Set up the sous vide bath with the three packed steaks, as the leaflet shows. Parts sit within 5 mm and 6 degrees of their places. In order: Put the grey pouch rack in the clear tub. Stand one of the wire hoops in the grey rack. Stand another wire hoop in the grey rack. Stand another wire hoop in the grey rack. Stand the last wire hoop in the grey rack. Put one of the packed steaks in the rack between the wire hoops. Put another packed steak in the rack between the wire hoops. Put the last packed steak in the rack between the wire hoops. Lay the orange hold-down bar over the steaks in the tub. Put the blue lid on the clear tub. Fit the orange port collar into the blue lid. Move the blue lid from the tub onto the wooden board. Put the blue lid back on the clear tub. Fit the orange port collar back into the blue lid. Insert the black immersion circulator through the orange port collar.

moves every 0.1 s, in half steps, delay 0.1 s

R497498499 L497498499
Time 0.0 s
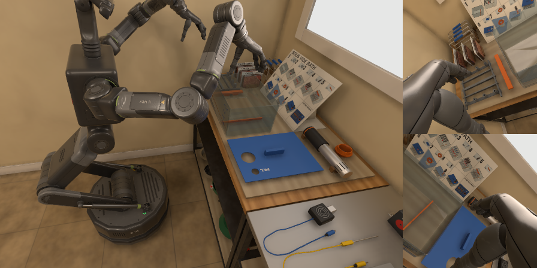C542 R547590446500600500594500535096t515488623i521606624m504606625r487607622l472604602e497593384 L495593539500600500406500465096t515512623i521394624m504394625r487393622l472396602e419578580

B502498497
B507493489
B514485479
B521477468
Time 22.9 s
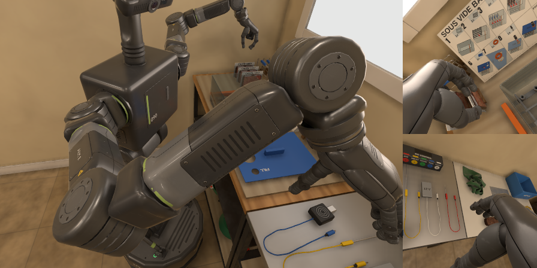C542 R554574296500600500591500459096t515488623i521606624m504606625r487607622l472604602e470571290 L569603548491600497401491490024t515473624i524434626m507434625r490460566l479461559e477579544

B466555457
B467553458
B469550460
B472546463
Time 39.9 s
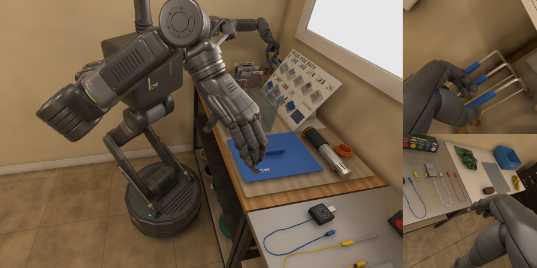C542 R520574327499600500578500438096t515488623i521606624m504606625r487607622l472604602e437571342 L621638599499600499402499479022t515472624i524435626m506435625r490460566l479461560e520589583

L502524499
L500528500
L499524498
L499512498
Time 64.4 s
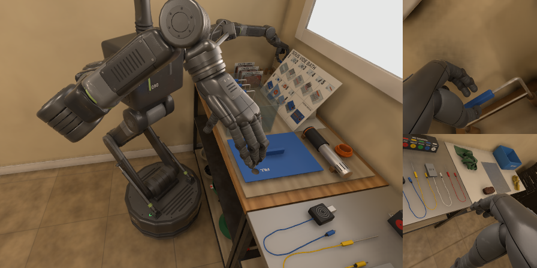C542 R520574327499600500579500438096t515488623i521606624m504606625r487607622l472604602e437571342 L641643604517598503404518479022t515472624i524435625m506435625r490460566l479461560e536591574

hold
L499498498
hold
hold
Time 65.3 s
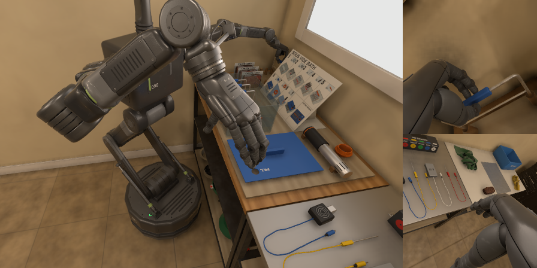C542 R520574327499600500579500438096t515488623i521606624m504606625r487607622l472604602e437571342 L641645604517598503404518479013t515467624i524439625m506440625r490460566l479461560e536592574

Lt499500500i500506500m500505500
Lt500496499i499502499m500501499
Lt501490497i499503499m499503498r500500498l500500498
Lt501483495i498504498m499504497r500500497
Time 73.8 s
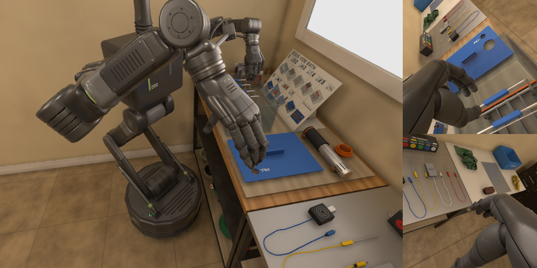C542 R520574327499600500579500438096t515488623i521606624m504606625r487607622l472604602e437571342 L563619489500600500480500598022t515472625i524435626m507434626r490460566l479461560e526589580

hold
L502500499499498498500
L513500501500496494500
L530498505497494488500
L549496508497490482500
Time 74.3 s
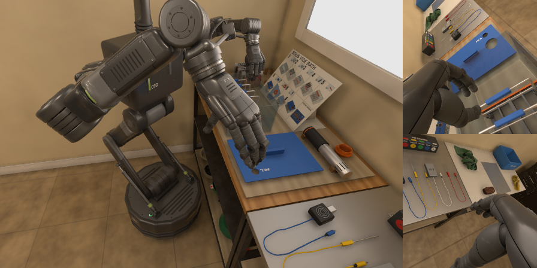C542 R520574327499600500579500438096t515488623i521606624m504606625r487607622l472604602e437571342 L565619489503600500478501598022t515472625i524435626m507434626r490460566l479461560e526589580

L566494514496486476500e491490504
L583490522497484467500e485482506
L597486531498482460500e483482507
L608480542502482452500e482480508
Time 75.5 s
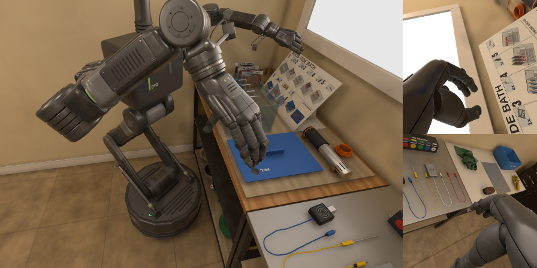C542 R520574327499600500579500438096t515488623i521606624m504606625r487607622l472604602e437571342 L626593521589541520474510596022t515472625i524434626m507434626r490460566l479461560e517575583

L536412524568532430500e490444487
L520428502574538439500
L507448486580544447500
L496470476586550458500e504444474
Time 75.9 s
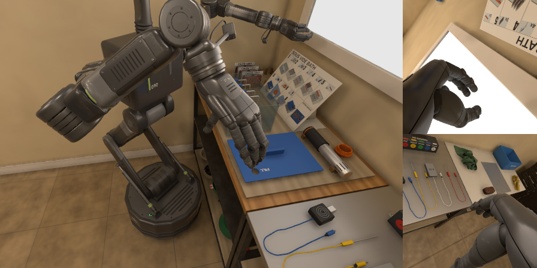C542 R520574327499600500578500438096t515488623i521606624m504606625r487607622l472604602e437571342 L633576524599490504493470595022t515472625i524434626m507434626r490460566l479461560e515563580

L488496470588552468500
L481522471590554478500
L476542480592554488500e516446461
L474554494590550497500e518452460
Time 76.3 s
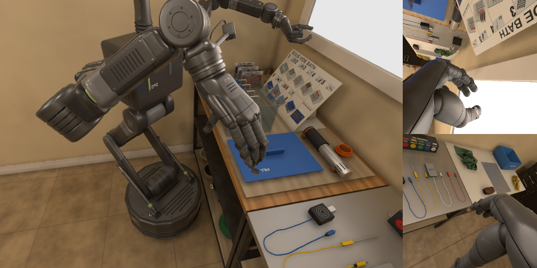C542 R520574327499600500579500438096t515488623i521606624m504606625r487607622l472604602e437571342 L631576517589482458511420559022t515472625i524434626m507434626r490460566l479461560e517552574

L472562510588548504500e522456458
L473560524582544509500e524460458
L474554537577538513500e524464458
L475548545572532518500e524470458
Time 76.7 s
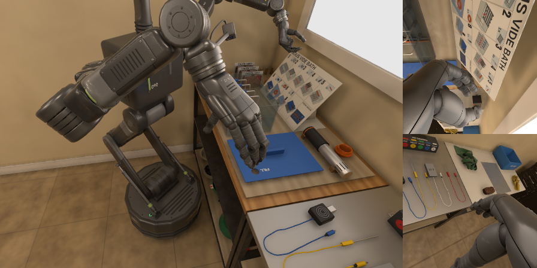C542 R520574327499600500579500438096t515488623i521606624m504606625r487607622l472604602e437571342 L625590519570519431524403498022t515472625i524434626m507434626r490460566l479461560e521543566

L477538549567526520500e522474460
L480526550558520519500e521478463
L482516546550516516500e519482468
L485510541541512515500e517488473
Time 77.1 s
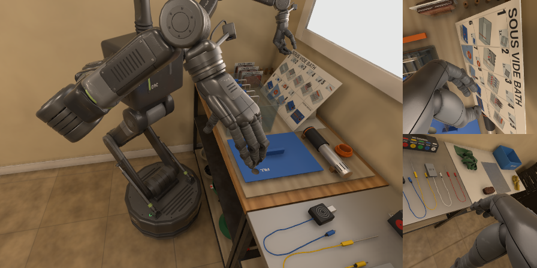C542 R520574327499600500578500438096t515488623i521606624m504606625r487607622l472604602e437571342 L620599529553557437532418453022t515472625i524434626m507434626r490460566l479461560e525538558

L488504533533510512500e515490479
L490502524524506510500e510494483
L495500513513504505500
hold
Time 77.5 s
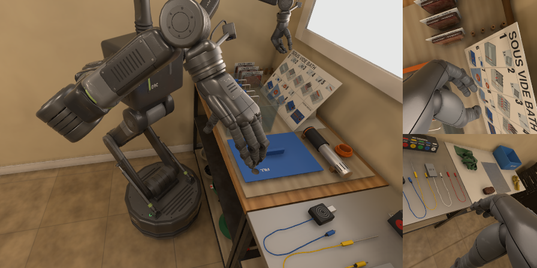C542 R520574327499600500579500438096t515488623i521606624m504606625r487607622l472604602e437571342 L618601536544573448534433434022t515472625i524434626m507434626r490460566l479461560e528536554

L498496501502500499500
hold
hold
hold
hold
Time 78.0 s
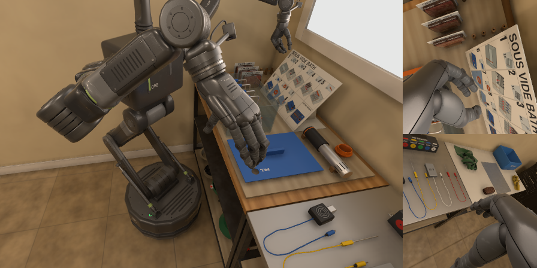C542 R520574327499600500579500438096t515488623i521606624m504606625r487607622l472604602e437571342 L618602537543574448534434433022t515472625i524434626m507434626r490460566l479461560e528536553

hold
Lt500503500i500496501m499502498
Lt500513502i498484503m499513489
Lt500527501i496471501m499519472
Lt500534498i493467497m500519460
Lt500528496i494476495m501509466
Li495487496m501502478
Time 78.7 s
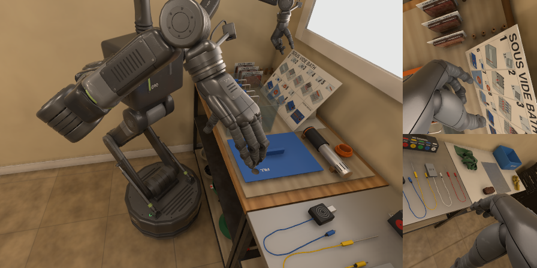C542 R520574327499600500579500438096t515488623i521606624m504606625r487607622l472604602e437571342 L618601536543574448534434433050t515496626i520407627m505454598r490460566l479461560e528536553

Lt500507499m500500490
Li499499500m500500495
hold
Lt500495501i500505501
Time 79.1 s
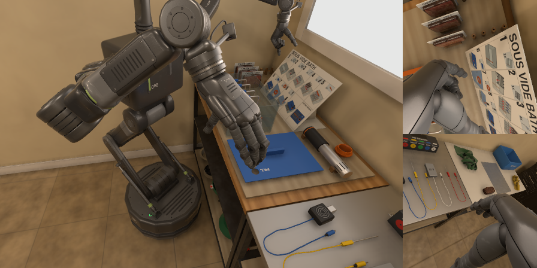C542 R520574327499600500579500438096t515488623i521606624m504606625r487607622l472604602e437571342 L618601536543574448534434433072t515512623i515394623m506456575r490460566l479461560e528536553

L490502508503500503500t500488502i499512502
L482510520507502506500t500484501i500511501
L472524536515502509500t500487500i500512500
L462540548521504515500t500490500i500512500
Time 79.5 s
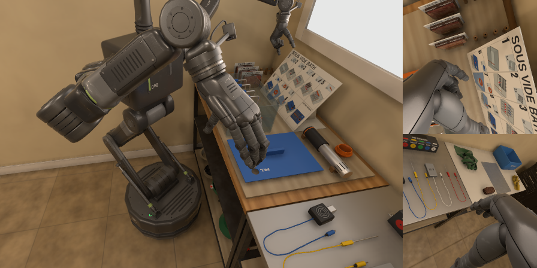C542 R520574327499600500579500438096t515488623i521606624m504606625r487607622l472604602e437571342 L616603538542576450535436432056t515502625i515405625m506456575r490460566l479461560e528536553

L458550554527504517500t500489500i500513500
L456556555528504521500t500485500i500513500
L459554552531504522500i500512500e513508501
L461554551531506522500t500490500i500512500
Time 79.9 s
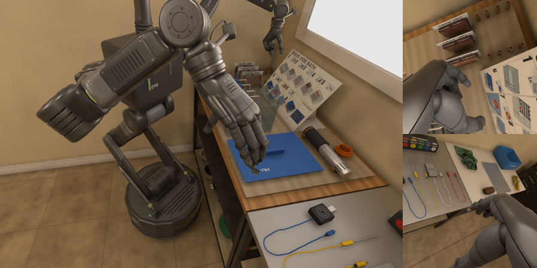C542 R520574327499600500579500438096t515488623i521606624m504606625r487607622l472604602e437571342 L608613549531587462539452422034t515487625i515420625m506456575r490460566l479461560e528535552

L464556548530506520500t500492500i500512500
L462556548531504522500t500492500i500512500
L462558548531504522500t500490500i500505500
L462560548530504520500t500496500i500504500
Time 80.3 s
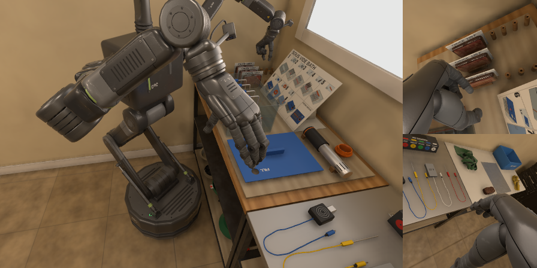C542 R520574327499600500579500438096t515488623i521606624m504606625r487607622l472604602e437571342 L600625560516597481542476412015t515475625i515434625m506456575r490460566l479461560e532537551

L462564548529504518500t500496500
L465564547527504517500t500499499i500504499
L472554536521504513500t500499500i500501500
L480540524513502510500t500498499i500502499
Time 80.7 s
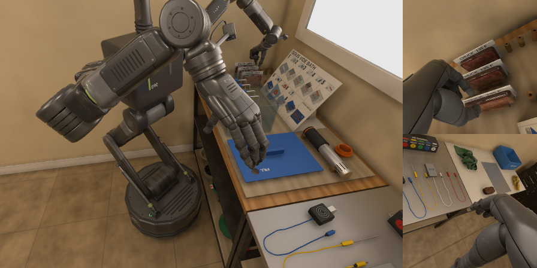C542 R520574327499600500578500438096t515488623i521606624m504606625r487607622l472604602e437571342 L593638571503600500541499409007t515469624i515439625m506456575r490460566l479461560e540541547

L488522512507500506500t500493498i501507498m500500498r500500498l500499499
Lt501488496i502512496m500500497r500500497l501500497
L497498499t501488496i502511496m500500497l501500497
Lt501492498m500500497r500500497l501499497
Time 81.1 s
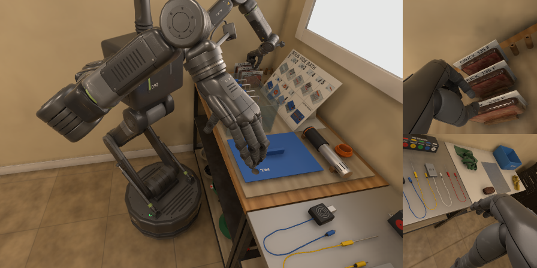C542 R520574327499600500579500438096t515488623i521606624m504606625r487607622l472604602e437571342 L590644575497600506540507409000t515463622i517446623m506456573r490459565l479461558e544544546

Lt499508503i498490503m500500502r500500502l500500502
L497502499t499508503r500500502l500500502
L496516502m500500502l500501502
L496530502m500500501r500500502l500500501
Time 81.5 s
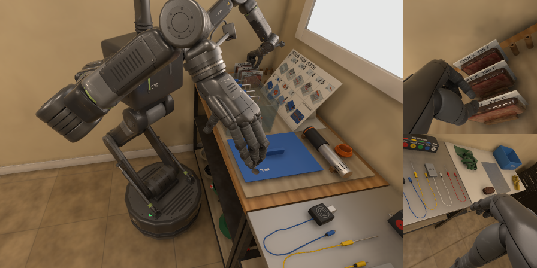C542 R520574327499600500578500438096t515488623i521606624m504606625r487607622l472604602e437571342 L590644575498600506540507409001t515465624i516442624m506456573r490460565l479461558e544544546

L496534502l500500501
L497530499
L497516499
hold
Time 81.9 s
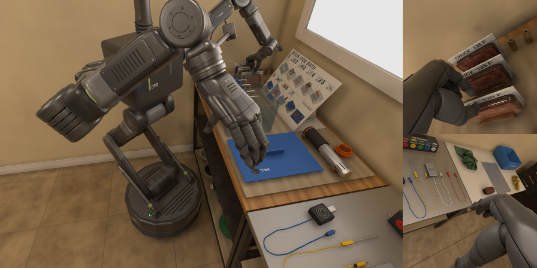C542 R520574327499600500579500438096t515488623i521606624m504606625r487607622l472604602e437571342 L590651575498600506540507409005t515468624i515439625m506456574r490460566l479461559e546548547

hold
L497496499
hold
Lt500496500i500503500
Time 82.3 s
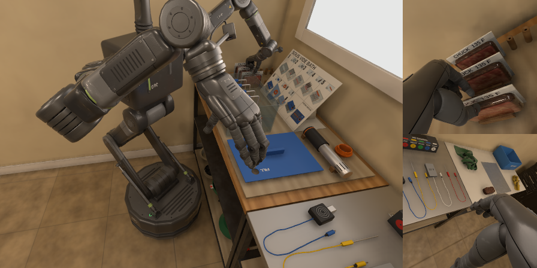C542 R520574327499600500578500438096t515488623i521606624m504606625r487607622l472604602e437571342 L590652575498600506540507409005t515468624i515439625m506456574r490460566l479461559e546549547

Lt500495500i500504500
Lt500495500
Lt500495500i500504500
Lt500496500i500504500
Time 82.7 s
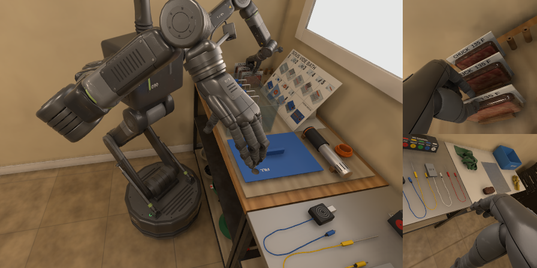C542 R520574327499600500578500438096t515488623i521606624m504606625r487607622l472604602e437571342 L590652575498600506540507409000t515463624i516443625m506456574r490460566l479461559e546549547

Lt500495500i500504500
Lt500501500i501505500
Lt501490497i502509497r500500499
Lt503476489i504522489m500500497r500500497l500500498
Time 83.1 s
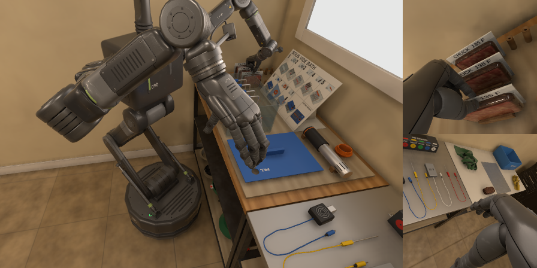C542 R520574327499600500579500438096t515488623i521606624m504606625r487607622l472604602e437571342 L590652575498600506540507409000t515462625i516446626m506456574r490460566l479461559e546549547

Lt506463480i507532480l501500497
Lt506462478i507533478m500500497r500500497
Lt506464479i507534478m500500497r500500497l501499497
Lm500500497
Lm500500497r499500497l500500498
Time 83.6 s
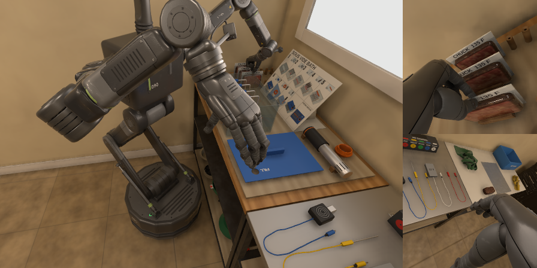C542 R520574327499600500579500438096t515488623i521606624m504606625r487607622l472604602e437571342 L590652575498600506540507409000t514458624i517448625m506456570r491460563l479461556e546549547

Lm500500497r499500497l500500498
hold
Lm500500497r500499497l500499498
hold
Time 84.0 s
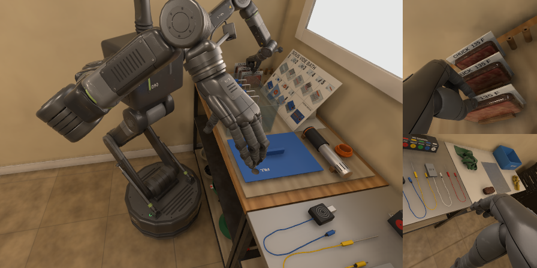C542 R520574327499600500579500438096t515488623i521606624m504606625r487607622l472604602e437571342 L590652575498600506540507409000t514458624i517448625m506456566r490460559l479460553e546549547

Lm500500497l500499498
hold
Lm500499498r500499499l500499499
hold
L498494501
Lt508464480r500499499
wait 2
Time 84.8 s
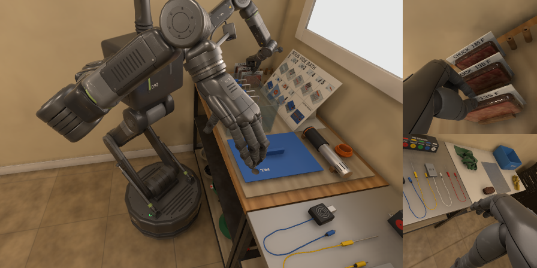C542 R520574327499600500579500438096t515488623i521606624m504606625r487607622l472604602e437571342 L590652575498600506540507409000t514458624i517448625m506455563r490458556l478458551e546549547

L497480499
L497460497
L491442493
L480430484
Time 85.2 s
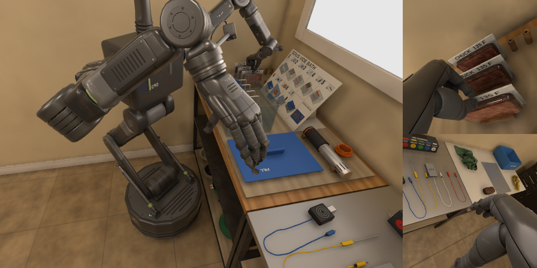C542 R520574327499600500579500438096t515488623i521606624m504606625r487607622l472604602e437571342 L590649575498600506540507409000t514458624i517448625m506455563r490458556l478458551e545547547

L464420472
L447414457e435442505
L436412446501500502500e422456530
L435414443e417474545
